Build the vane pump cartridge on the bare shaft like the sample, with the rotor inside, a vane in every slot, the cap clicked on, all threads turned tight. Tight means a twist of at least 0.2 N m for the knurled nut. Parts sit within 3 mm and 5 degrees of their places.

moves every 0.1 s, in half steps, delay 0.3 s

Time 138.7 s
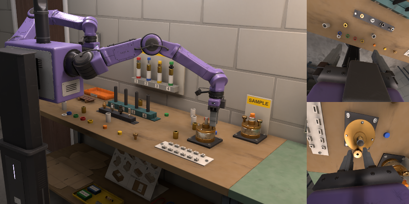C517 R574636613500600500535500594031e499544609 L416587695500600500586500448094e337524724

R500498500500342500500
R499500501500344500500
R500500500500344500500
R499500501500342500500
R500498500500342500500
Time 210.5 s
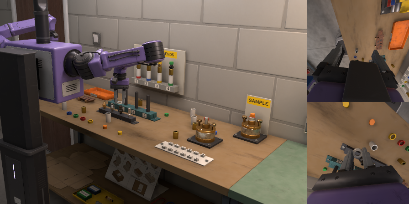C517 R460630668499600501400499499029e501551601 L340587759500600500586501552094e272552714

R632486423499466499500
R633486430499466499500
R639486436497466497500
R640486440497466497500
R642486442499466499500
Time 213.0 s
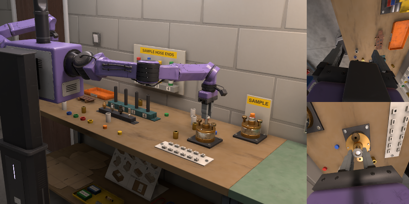C517 R566630619500600500436500423029e497566573 L340587758499600500586501552094e273552714

R501500501
R500494500
R500492500
hold
hold
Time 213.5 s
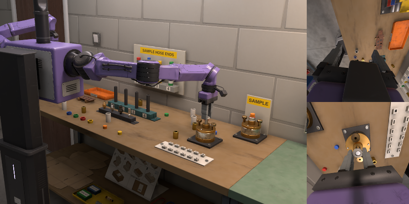C517 R566631619500600500436500423029e497566573 L341587758499600500586501552094e273552714

R501500499
R501504499
R500506500
R500506500
hold
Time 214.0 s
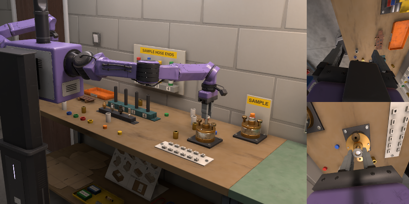C517 R566630619500600500436500423029e497566573 L340587759499600500586501552094e273552714

hold
hold
hold
R500514500
R500528500
R500540500
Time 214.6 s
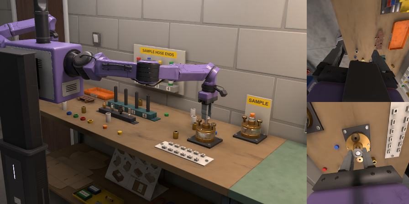C517 R566631619500600500436500423029e497566573 L340587759499600500586501552094e273552714

R500540500
R500528500
hold
hold
hold
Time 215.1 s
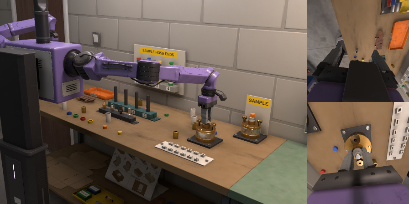C517 R566636619500600500436500423029e497566573 L340587759499600500586501552094e273552714

hold
R501500499500500500510
R500500500500500500507
hold
R500500500
R500486500
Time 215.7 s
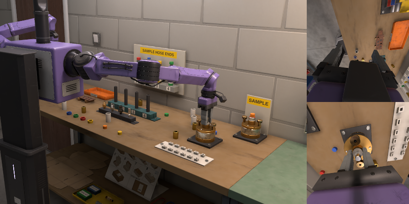C517 R566637619500600500436500423030e497566574 L340587759499600500586501552094e273552714

R499464501
R490436515
R473416538
R456412563
R439422586
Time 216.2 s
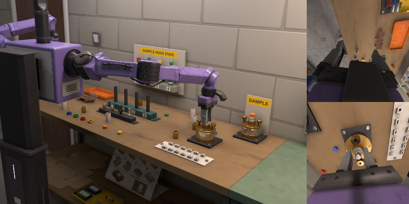C517 R566635619500600500436500423036e497566573 L341587759499600500586501552094e273552714

R429438601500500500514
R421454611
R419466614
R417476615
R416484617
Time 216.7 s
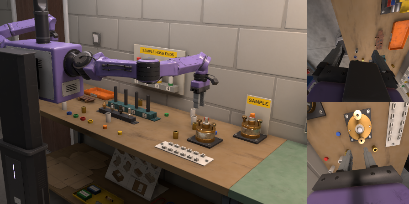C517 R557620633501600500436501423049e497565573 L340587759499600500586501552094e273552714

R416490620
R416496620
R416500620
R414506618
R414510618
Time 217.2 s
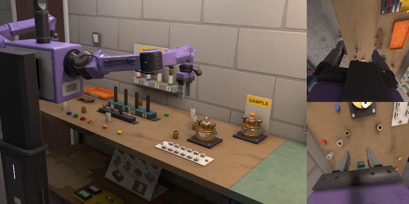C517 R542615654501600500436500423050e499557582 L340587758499600500586501552094e273552714

R416514620e498468598
R417516618e494474605
R417522618e489482609
R417526618e484488612
R419532617e479498613
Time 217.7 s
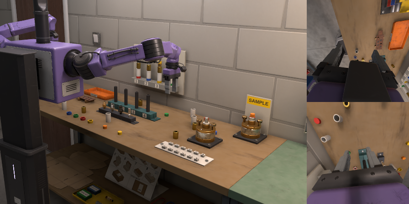C517 R524617680501600500436500423050e500548599 L340587759499600500586501552094e273552714

R419538617
R421546614
R423554613
R424564608
R430574603
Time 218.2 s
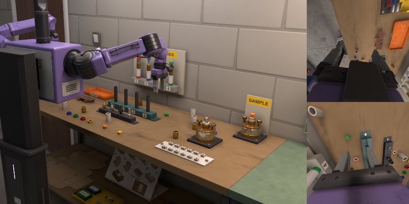C517 R510622700500600499436500423050e497546620 L340587759499600500586501552094e273552714

R439590591e453562597
R449606576e456574583
R463610553
R480602531
R493576516
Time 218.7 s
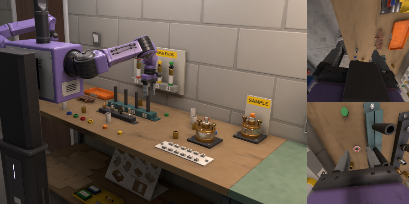C517 R495636723500600499436500423050e489552643 L340587759499600500586501552094e273552714

R500546506
hold
hold
R500500500500500500500
hold
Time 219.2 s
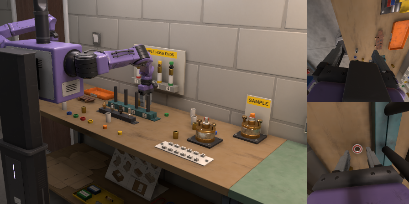C517 R491652728500600500436500423050e483563652 L340587759499600500586501552094e273552714

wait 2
R503514500
R503528500
R503542500
R501544501
R501532501
hold
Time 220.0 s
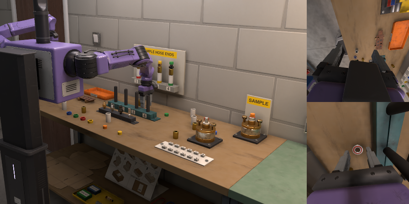C517 R491654728500600500436500423050e483565652 L340587759499600500586501552094e273552714

hold
hold
hold
R500500500500500500460
R500500500500500500460
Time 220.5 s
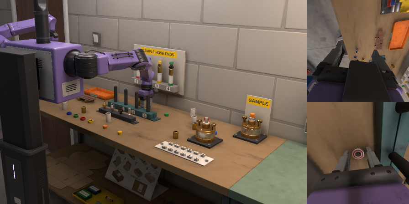C517 R491660729500600500436500423050e481568654 L340587759499600500586501552094e273552714

R500500500500500500460
R500500500500500500490
R500486500500500500490
R500462500500500500490
R503430494e520460478
R510402485
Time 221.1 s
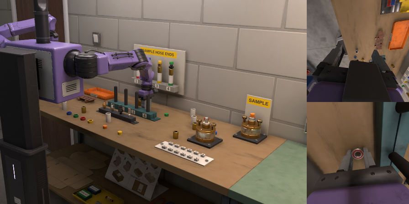C517 R491660729500600500436500423034e481569654 L340587759499600500586501552094e273552714

R524396462
R547410431
R564432406
R577450387
R581460380e556470386
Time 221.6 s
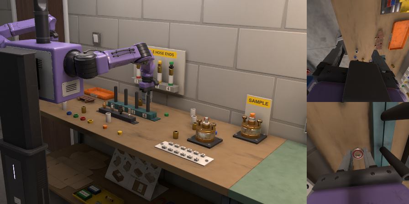C517 R493645726500600500436501423034e485560649 L340587759499600500586501552094e273552714

R583466379e549480382
R583468379e542490380
R583470379
R583470376
R583472376
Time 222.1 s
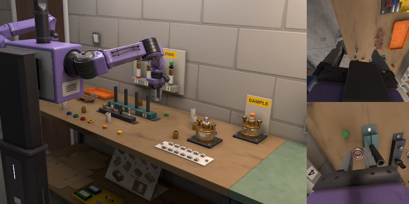C517 R507636707500600501436501423034e496551629 L341587759499600500586501552094e273552714

R583474376
R584474378e506520390
R584474378e502530394
R584474378
R584476378
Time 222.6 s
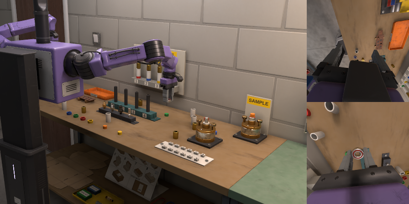C517 R524630681500600501436501423034e501551605 L340587759499600500586501552094e273552714

R584476375
R584476375
R584476375
R584476375
R584476375
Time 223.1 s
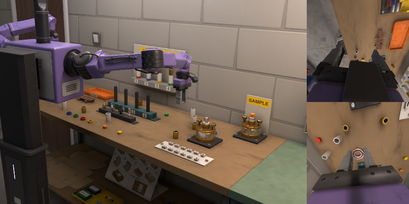C517 R540625657500600501436501423034e500557586 L340587759499600500586501552094e273552714

R583474376
R584474378
R576484389
R560504410
R539532439
